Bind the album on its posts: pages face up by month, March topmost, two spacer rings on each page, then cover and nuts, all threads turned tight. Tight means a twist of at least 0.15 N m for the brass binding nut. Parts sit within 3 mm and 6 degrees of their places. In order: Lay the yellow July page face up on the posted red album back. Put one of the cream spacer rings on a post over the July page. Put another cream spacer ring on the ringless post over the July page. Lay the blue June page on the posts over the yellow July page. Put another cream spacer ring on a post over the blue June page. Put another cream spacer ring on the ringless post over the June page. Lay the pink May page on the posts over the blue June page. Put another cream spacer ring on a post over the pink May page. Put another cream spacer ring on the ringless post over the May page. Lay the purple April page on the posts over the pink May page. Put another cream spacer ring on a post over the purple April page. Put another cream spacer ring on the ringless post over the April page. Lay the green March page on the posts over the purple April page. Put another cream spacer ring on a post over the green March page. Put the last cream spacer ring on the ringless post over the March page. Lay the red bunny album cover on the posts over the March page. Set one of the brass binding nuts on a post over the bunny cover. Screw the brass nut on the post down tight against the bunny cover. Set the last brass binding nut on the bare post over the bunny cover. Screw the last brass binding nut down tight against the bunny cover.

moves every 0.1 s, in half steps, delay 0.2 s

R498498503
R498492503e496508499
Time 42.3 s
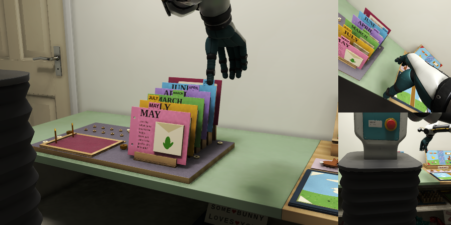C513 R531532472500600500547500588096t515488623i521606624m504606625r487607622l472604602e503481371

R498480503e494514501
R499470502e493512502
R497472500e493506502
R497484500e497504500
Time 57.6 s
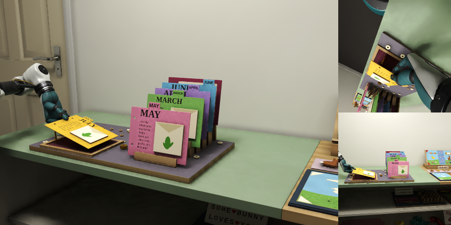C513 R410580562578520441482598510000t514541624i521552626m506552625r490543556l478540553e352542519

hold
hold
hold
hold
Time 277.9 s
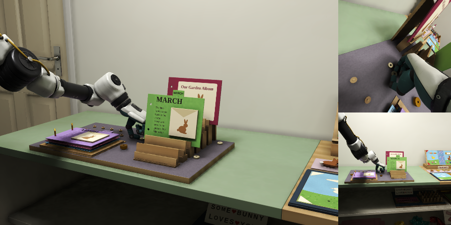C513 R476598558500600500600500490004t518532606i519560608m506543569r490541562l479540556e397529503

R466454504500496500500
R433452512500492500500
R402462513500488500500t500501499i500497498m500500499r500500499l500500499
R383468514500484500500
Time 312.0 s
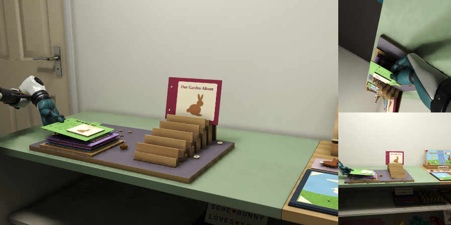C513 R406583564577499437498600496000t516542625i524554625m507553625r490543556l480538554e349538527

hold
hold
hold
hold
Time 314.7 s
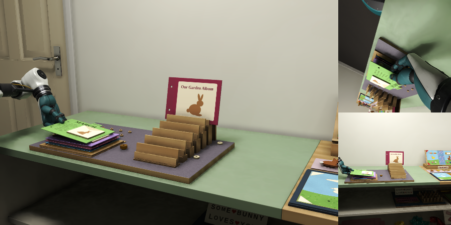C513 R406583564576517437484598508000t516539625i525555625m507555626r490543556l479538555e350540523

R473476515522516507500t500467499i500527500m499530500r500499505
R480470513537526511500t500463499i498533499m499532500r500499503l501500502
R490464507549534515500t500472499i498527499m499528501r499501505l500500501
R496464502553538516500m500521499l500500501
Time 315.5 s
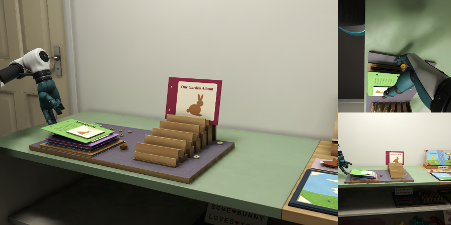C513 R400577567550556434482581556096t516489623i524603625m507606625r490542564l479538558e356542515

R527490475559540518500r500499501
R525490474558540517500
R525492474558540517500t499500500
R522494474557540518500
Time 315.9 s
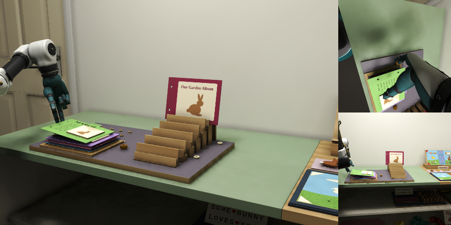C513 R404576564526583451494552585096t516488623i524606624m507606625r490541565l478539560e374543492

R518494476552536517500
R516496479546532515500
R512498484539526512500
R509498489531522509500
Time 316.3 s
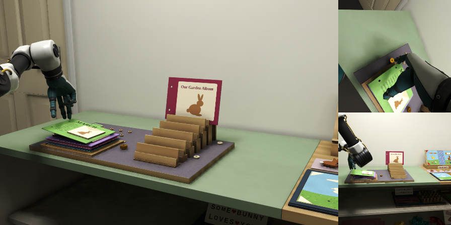C513 R408575560508598480513519597096t515487623i524606624m507607625r490540566l478539560e395527464

R505498494521514506500
R502498497512510504500
R503498500506504502500
hold
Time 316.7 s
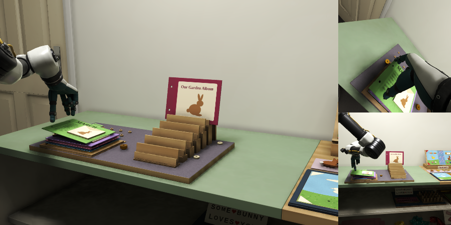C513 R409575558501600498525502597096t515488623i524606624m507607625r490540566l478539560e401517455

hold
hold
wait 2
R498500503
R498500506
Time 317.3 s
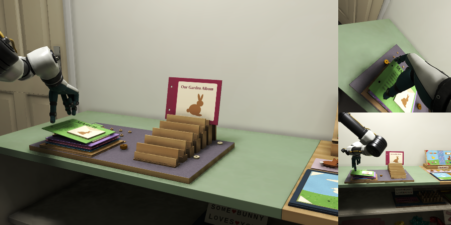C513 R409575558500600500526500596096t515488623i524606624m507607625r490540566l478539560e402516455

hold
hold
hold
hold
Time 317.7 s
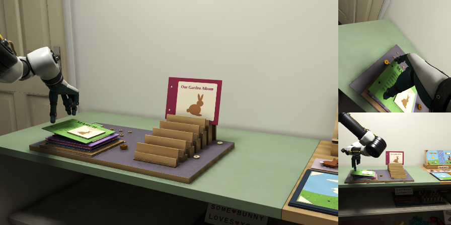C513 R409576558500600500526500596096t515488623i524606624m507607625r490540566l478539560e401517455

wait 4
R491500506500504500500
R484502511501510498500
R470506520503518500500
R458510526503524500500
R457514527501524498500
R463516522501520498500
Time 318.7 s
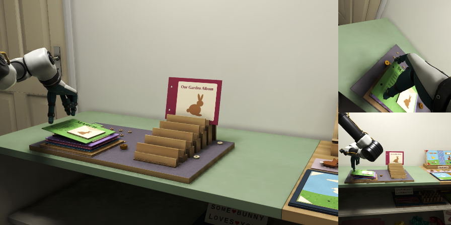C513 R406577561500600501534499594096t515488623i524606624m507607625r490540566l478539560e387530458

R479518514501514498500
R491520506
R503514500
R509508494
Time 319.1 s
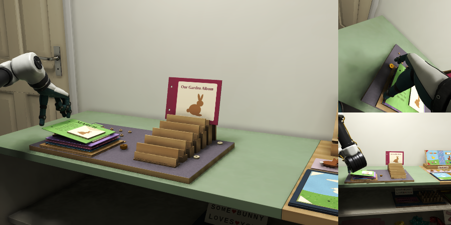C513 R400580564501600502545498589096t515488623i524606624m507607625r490540566l478539560e372539463

R513502493
R513502490
R512500491
R510500493m498500500
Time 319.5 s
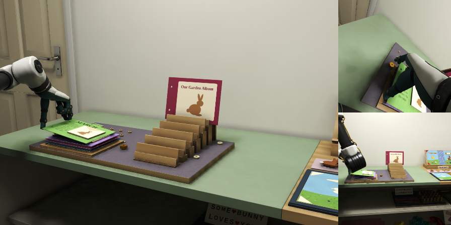C513 R402582563501600502545497589096t516487623i524606624m507607625r490540566l478539560e375537461

R509502494
R508504496
R501504498
R497506500
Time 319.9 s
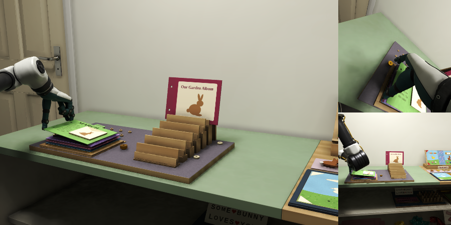C513 R404583562501600502545497589096t515488623i524606624m506607625r490540566l478539560e377535460

R493502502
R494492505
R496478505
R502468501500496500500
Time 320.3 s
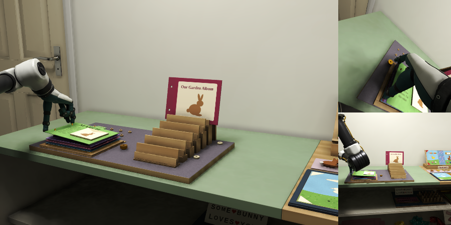C513 R404584561501600502545498589096t515488623i524606624m506607625r490540566l478539560e376536460

R519466492497484500500
R535470481497472500500
R539476479497470500500
R528482483498476503500
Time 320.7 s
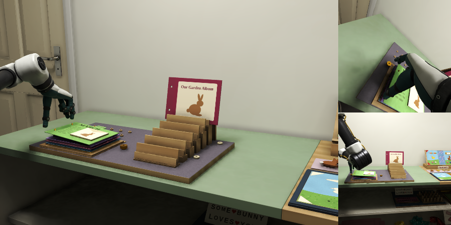C513 R406578561501600502540498592096t515488623i524606624m506607625r490540566l478539560e390528457

R512488494
hold
hold
hold
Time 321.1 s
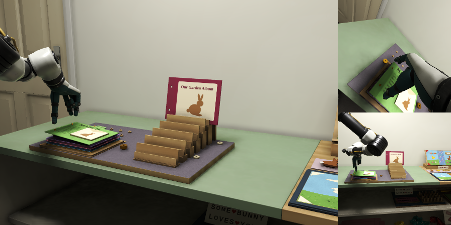C513 R411576557500600500527500596096t515488623i524606624m506607625r490540566l478539560e404514454

R499498502498498499500
hold
hold
hold
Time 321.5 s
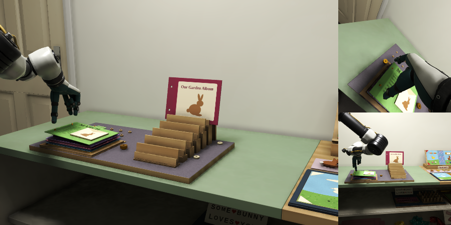C513 R411575557500600500526500597096t515488623i524606624m506607625r490540566l478539560e404514455

hold
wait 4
R499506502500508500500
R499514502501514498500
R499524502503524500500
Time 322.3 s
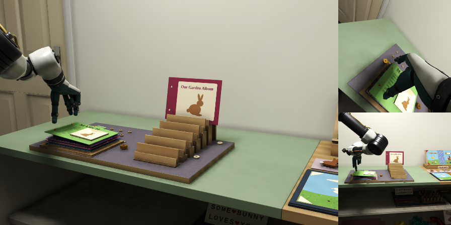C513 R411576557500600500526500596096t515488623i524606624m506607625r490540566l478539560e403515455

R499528502503526500500
R497530500500522500500
R499524502
R502514501
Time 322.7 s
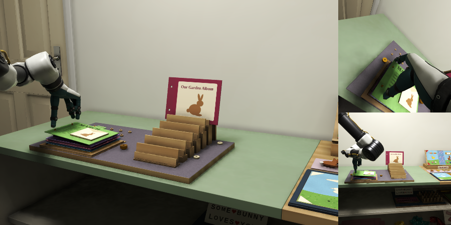C513 R411581557500600501541499591096t515488623i524606624m506607625r490540566l478539560e392525455

R503504502
hold
R498496503
R492498501
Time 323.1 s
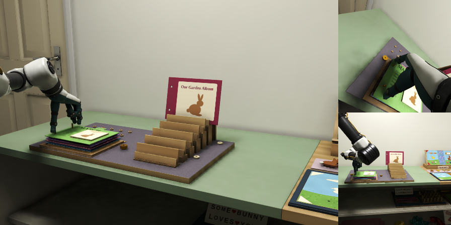C513 R412583557500600501543499590096t515488623i524606624m506607625r490540566l478539560e390527456

R490498500
hold
R498496503
R502498504
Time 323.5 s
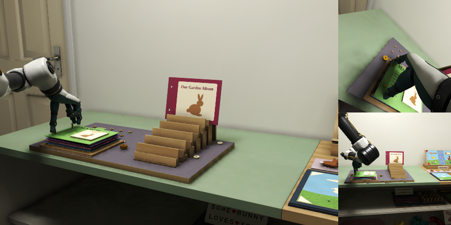C513 R411583557500600501543499590096t515488623i524606624m506607625r490540566l478539560e389527455

R503498502
hold
hold
hold
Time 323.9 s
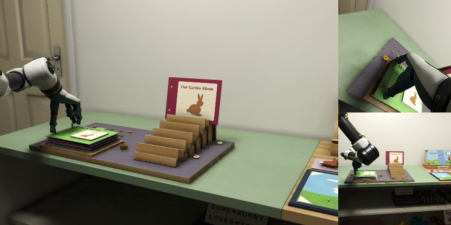C513 R411583557500600501543499590096t515488623i524606624m506607625r490540566l478539560e390527456

R499490502500496500500
R499482502500492500500
R499470502500482500500
R498464503498476499500
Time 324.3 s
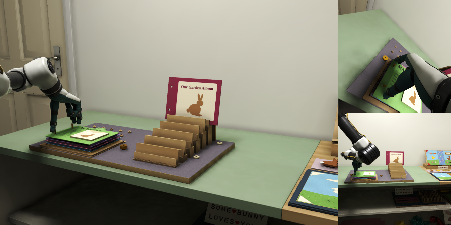C513 R411582557500600501541499591096t515488623i524606624m506607625r490540566l478539560e392525455

R498464503498478499500
R496474502499484502500
R496486502
R496494502
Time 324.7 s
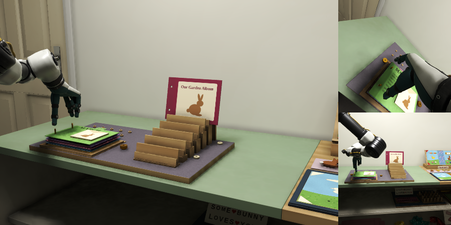C513 R411576557500600500528499596096t515488623i524606624m506607625r490540566l478539560e403515454

hold
hold
hold
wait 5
Rm500499500
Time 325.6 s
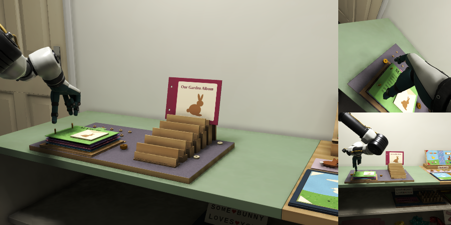C513 R411576557500600500527500596096t515488623i524606624m506607625r490540566l478539560e404514454

Ri497500500m500487501
Ri494500500m499456488
Ri492499500m500442464
Rm500455454
Rm501479465
Ri499500500
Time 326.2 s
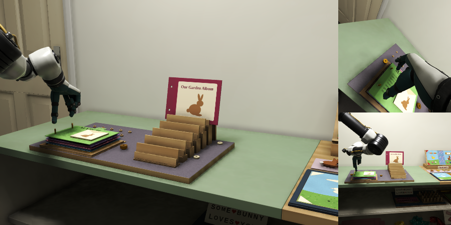C513 R411576557500600500527500596078t515488623i517606624m505554603r490540566l478539560e404514454

Rm501498493
Rm501500495
B500499500
B498496500
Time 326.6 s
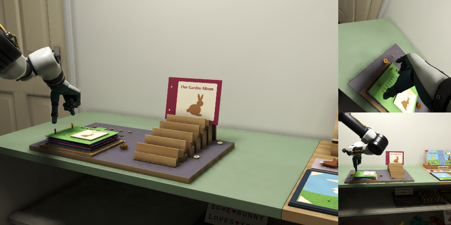C513 R411576557500600500527500596072t515488623i515605624m506543577r490540566l478539560e404514454

B495492500
B492487500
R501498498 B489482500
B486477500
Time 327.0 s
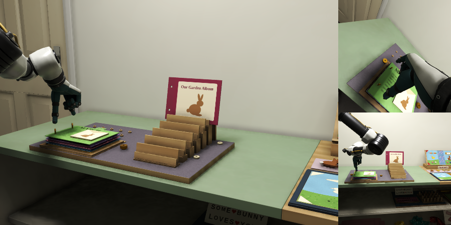C513 R413576556500600500527500596072t515488623i515606624m507544574r490540566l478539560e407513452

B484473500
B483470500
B482468499
B480466499
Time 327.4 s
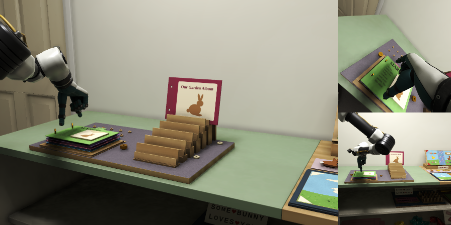C513 R422576548500600500527500596072t515488623i515606624m507544574r490540566l478539560e417513444

B479464500
B479463500
B479463500
B479464500
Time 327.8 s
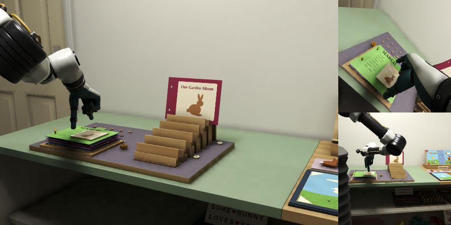C513 R434576537500600500527500596072t515488623i515606624m507544574r490540566l478539560e429514432

B480466500
B482468499
B484471500
B485474500
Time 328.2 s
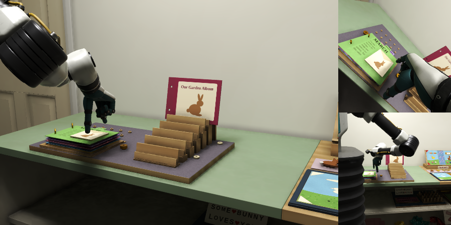C513 R448576525500600500527500596072t515488623i515606624m507544574r490540566l478539560e442514421

B486478500
B489482500
B492486500
B495491500
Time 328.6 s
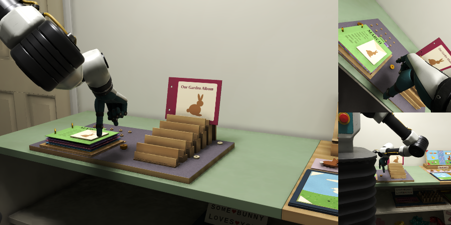C513 R457576517500600500527500596072t515488623i515606624m507544574r490540566l478539560e450514414

hold
hold
hold
R518502499494500501500t500510502i499490502
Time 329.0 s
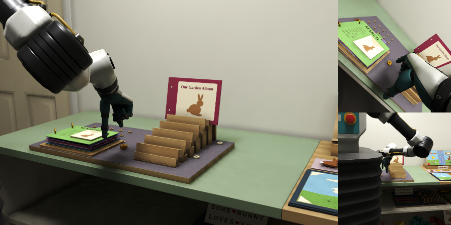C513 R459575515500600500527500596072t515488623i515606624m507544574r490540566l478539560e452514412

R548508494489500501500t500512502i499489502
R587508488483500502500t500512501i500488501
R611504489478500503500t500509498i500489494
R627492492479504501500t500509492i500490490
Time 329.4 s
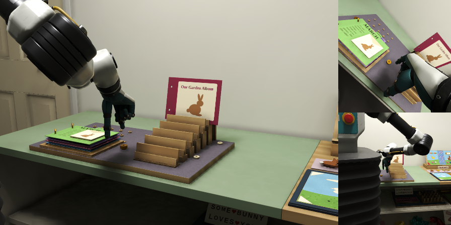C513 R464577514499600496527504596057t515497625i515596626m507544574r490540566l478539560e460506415

R628484494483508499500t500511486i501488482
R628482497491512498500t501511484i502490487
R629486496498514499500t501512488i501490492
R630492491504518498500t501513494i501491498
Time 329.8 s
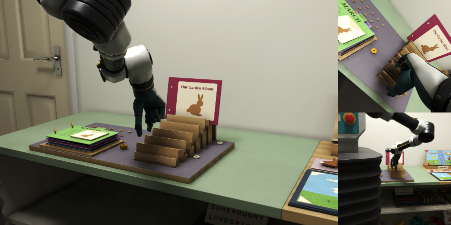C513 R492575511497598483531517594034t516512612i516578609m507544574r490540566l478539560e471490424

R625500488510520500500t500504498i500498499m500500499l501500499
R607532489520526507500t500503499i500496500m499500500l501500500
R579566490530530513500
R542586494533530516500
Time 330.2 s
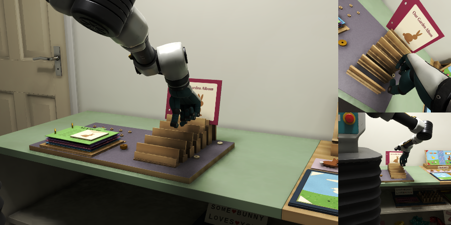C513 R514575510495599487541514590021t516522606i517572607m507544574r490540566l479539559e470496428

R517582498529526512500t501501500
R502552501517516508500t501502500i501496499m501500500
R496522502506508502500t501508498i502491496m501500497r500500497l500500498
Rt500501500i500498500m501500500r501500500l500499500
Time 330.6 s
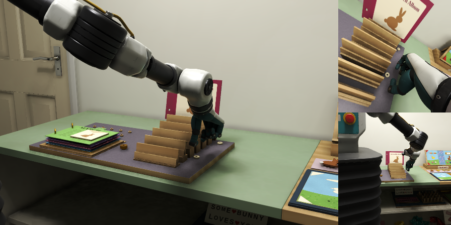C513 R522591510484598509556501583018t517523606i517569608m506544574r490540566l479539560e463511434

Rt500500501i499503501m500500501r500500501l500500501
R496496499l500500501
hold
hold
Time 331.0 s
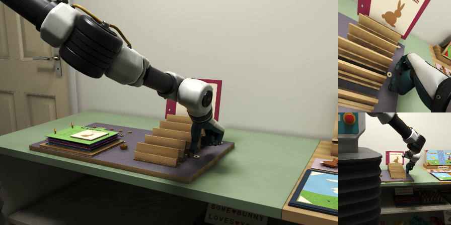C513 R522592510484598511558500582014t517526606i517567607m507543574r490540566l479539560e463511434

hold
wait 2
R495504504
R491514508
R487524510502500501500
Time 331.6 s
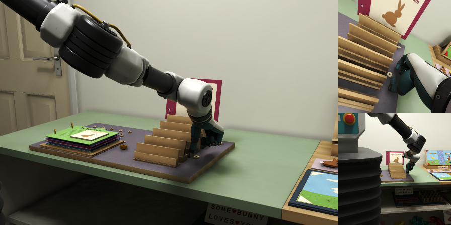C513 R522593510484598510558501582016t517525607i517568607m506544574r490540566l478539560e462511434

R487528510
R490522507
R495514504
hold
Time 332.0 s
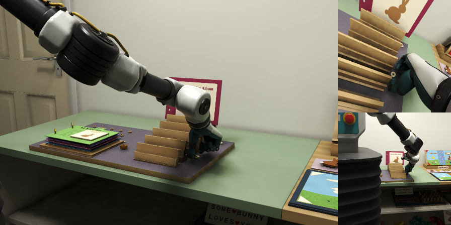C513 R520598512484598511558500582016t517525607i517568607m506544574r490540566l478539560e460516438

hold
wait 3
R496496499
R497494498
hold
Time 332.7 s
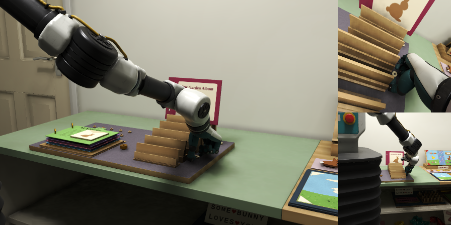C513 R520599512484598511558500582016t517525606i517568607m506544574r490540566l478539560e459517439

hold
hold
Rt500505500i500495500
hold
hold
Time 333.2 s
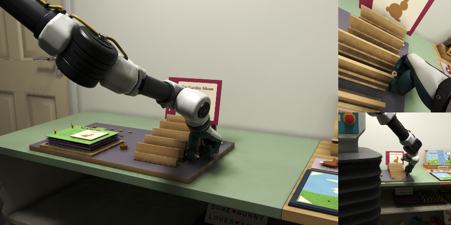C513 R520599511484598511558500582015t517526607i517568607m506544574r490540566l478539560e459516439

Ri500495500
Rt500501500
Rt500502500i500495500
Rt500503500i500495500
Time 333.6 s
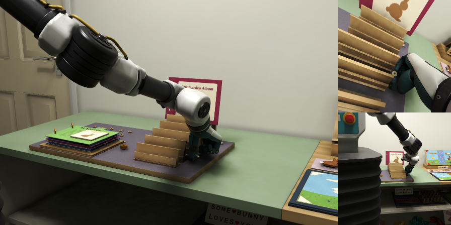C513 R520599511484598511558500582007t517531607i518561608m506544574r490540566l478539560e459516439

Rt500504500i500495500
Rt500500499i500499499
Rt501501498i501498498m500500497r500500498l500500498
Rr500500497l501500497
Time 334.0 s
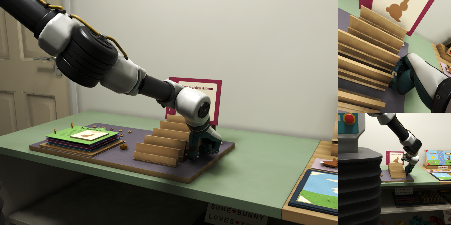C513 R521599511484598511558500582005t517532607i518559609m506544574r490540566l478539560e459516439

Rt501503499i501497499m500500497
Ri500497499m500500497r500500497l501501498
hold
hold
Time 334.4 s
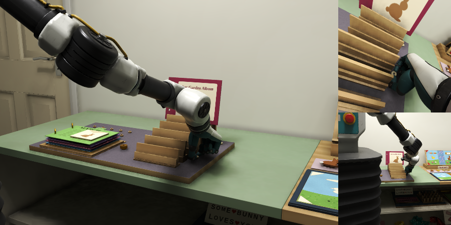C513 R521599511484598511558500582005t518532606i519559608m506544571r490540563l479539557e459516439

R497494500
R496490499t500502499m500500499r500501499l500500499
R496476495
R500458490501498498500
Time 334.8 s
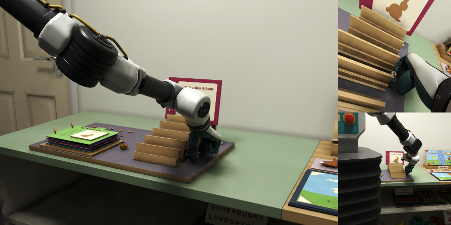C513 R520598511484598511558500582004t518532607i518559608m507544569r490541562l479540556e460516438

R507430490501486498500
R512408494500472500500
R507398508498462499500
R488406519500460500500
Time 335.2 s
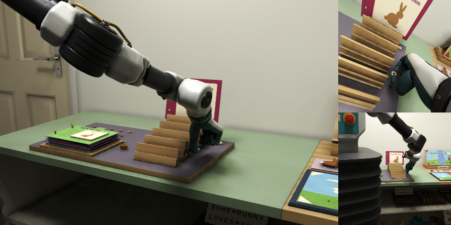C513 R522587510484598510551499586004t518532607i518559608m507544568r490541561l479540555e466506432

R453434532500468500500
R418462538499476502500
R389484543499482502500
R380490544500486500500
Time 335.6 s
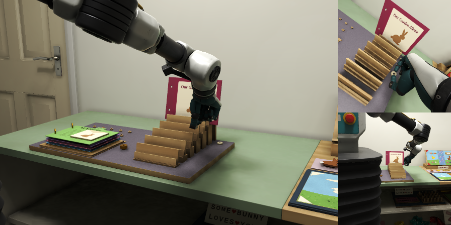C513 R515575515482598506531500595004t518532607i518559608m507544568r490541561l479540555e471494431

R378494548500488500500
R378496548500488500500
R377496549502486501500
R378494548502486501500
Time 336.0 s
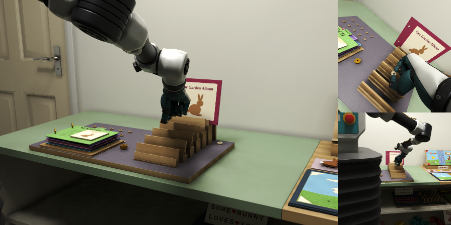C513 R492574524482598504522500598004t518532607i518559608m507544568r490541561l479540555e469498428

R380496549500488500500
R378496550500488500500
R377496549500486500500
R378496548500486500500
